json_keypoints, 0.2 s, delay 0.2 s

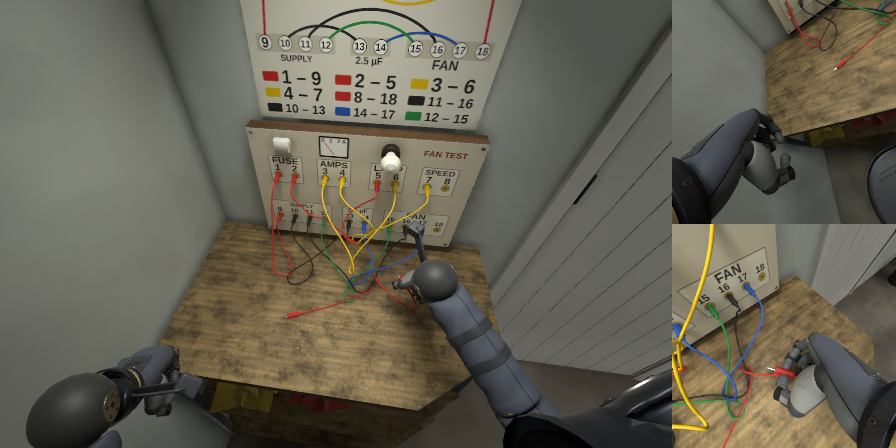R 458 -299 105, 45 37 -81, 10 -92 -37, 1, tips 18 35 106, 19 58 108, 7 46 62, -10 43 56, -22 42 51. L 359 194 159, -14 6 -99, -98 10 14, 7, tips 17 -31 106, 18 -63 108, 6 -43 74, -10 -41 66, -22 -39 59. Base. Head -18 46. Camera 126 -25 728, 66 -22 -72, -31 -95 0
{"right": {"points": [404.5, -343.2, 202.8, 457.0, -288.7, 109.0, 459.0, -308.5, 101.1], "thumb": [18.1, 35.2, 105.8], "index": [19.0, 57.7, 107.7], "middle": [6.5, 45.6, 62.5], "ring": [-10.1, 43.2, 56.2], "little": [-22.0, 42.0, 51.2]}, "left": {"points": [375.1, 187.3, 278.0, 345.6, 195.4, 161.2, 371.9, 192.7, 157.5], "thumb": [17.0, -31.4, 106.3], "index": [18.1, -63.0, 108.2], "middle": [6.4, -43.2, 74.2], "ring": [-9.7, -40.7, 65.6], "little": [-21.6, -39.0, 59.3]}, "base": [0.0, 0.0, 0.000], "head": [-0.313, 0.799]}

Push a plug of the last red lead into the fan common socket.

{"right": {"points": [418.2, -423.0, 193.1, 487.8, -380.1, 104.8, 483.6, -397.2, 95.4], "thumb": [18.1, 38.2, 104.8], "index": [19.0, 53.7, 105.7], "middle": [6.5, 44.6, 63.5], "ring": [-10.1, 43.2, 57.0], "little": [-21.2, 41.9, 51.7]}, "left": {"points": [375.5, 187.2, 277.7, 345.7, 195.5, 160.9, 372.6, 192.7, 157.1], "thumb": [17.1, -31.4, 106.4], "index": [18.1, -62.7, 108.3], "middle": [6.4, -43.3, 73.7], "ring": [-9.8, -40.8, 65.4], "little": [-21.1, -38.9, 58.9]}}
